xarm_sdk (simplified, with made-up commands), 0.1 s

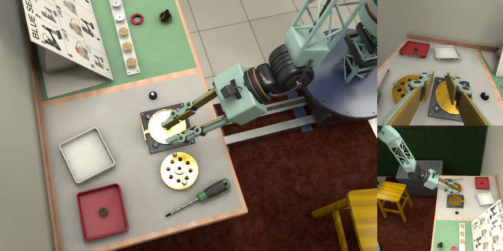R 956 331 90, 83 2 -56, 2 -100 0, 36. Camera 1052 715 1050, -13 -37 -92, -96 27 3
arm.set_servo_cartesian([955.5, 331.0, 90.0, -179.8, -55.9, 0.8])
arm.set_gripper_position(174)

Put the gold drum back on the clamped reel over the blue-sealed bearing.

arm.set_servo_cartesian([956.0, 377.9, 89.3, -179.8, -54.4, 2.2])
